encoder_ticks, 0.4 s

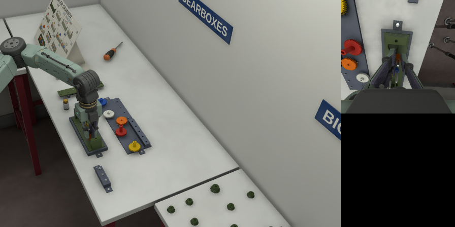R joints -29 98 80 118 -102 -95 17, 583 -219 859, 0 0 -100, -95 31 0, 12. Torso joints 591. Base. Camera -121 -1043 1921, 63 41 -66, 61 -78 9
1723,3168,2960,3393,885,972,2243,12,591,0,0,2048

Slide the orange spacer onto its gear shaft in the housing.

1722,3163,2965,3395,892,975,2242,9,591,0,0,2048
